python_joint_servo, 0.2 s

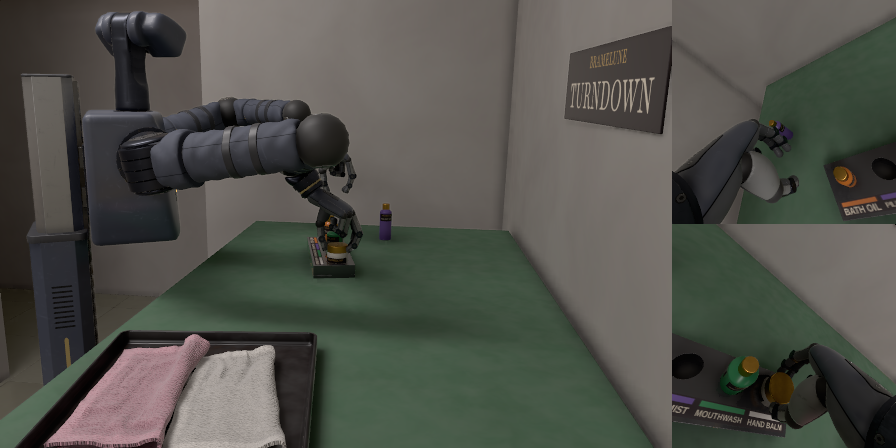R joints 102 39 -106 127 -120 95 -62, 470 -153 66, 0 0 -100, 88 -48 0, 40, tips 14 19 124, 24 74 126, 7 74 125, -10 43 56, -22 42 51. L joints 106 36 -95 108 68 -77 71, 560 90 158, 0 0 -100, -100 7 0, 36, tips 15 -21 124, 24 -72 126, 6 -72 125, -10 -40 66, -21 -39 60. Torso joints 573. Base. Camera -15 -1383 404, 36 91 -21, 93 -36 1
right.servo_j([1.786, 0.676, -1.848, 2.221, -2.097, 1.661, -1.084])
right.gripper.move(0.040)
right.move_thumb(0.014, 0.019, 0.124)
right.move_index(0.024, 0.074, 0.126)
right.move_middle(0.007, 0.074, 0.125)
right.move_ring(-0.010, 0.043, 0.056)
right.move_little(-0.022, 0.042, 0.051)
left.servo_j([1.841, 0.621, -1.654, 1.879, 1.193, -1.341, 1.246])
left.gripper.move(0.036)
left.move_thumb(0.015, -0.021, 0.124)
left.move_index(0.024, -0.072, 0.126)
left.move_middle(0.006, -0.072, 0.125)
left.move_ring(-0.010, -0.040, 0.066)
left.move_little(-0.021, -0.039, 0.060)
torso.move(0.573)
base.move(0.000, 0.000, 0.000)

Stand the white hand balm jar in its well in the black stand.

right.servo_j([1.788, 0.680, -1.847, 2.223, -2.095, 1.661, -1.086])
right.gripper.move(0.025)
right.move_thumb(0.014, 0.025, 0.124)
right.move_index(0.024, 0.070, 0.125)
right.move_middle(0.007, 0.070, 0.125)
right.move_ring(-0.011, 0.043, 0.055)
left.servo_j([1.842, 0.621, -1.653, 1.879, 1.194, -1.342, 1.246])
left.gripper.move(0.044)
left.move_thumb(0.015, -0.016, 0.124)
left.move_index(0.024, -0.078, 0.126)
left.move_middle(0.006, -0.077, 0.125)
left.move_ring(-0.010, -0.041, 0.065)
left.move_little(-0.022, -0.040, 0.059)
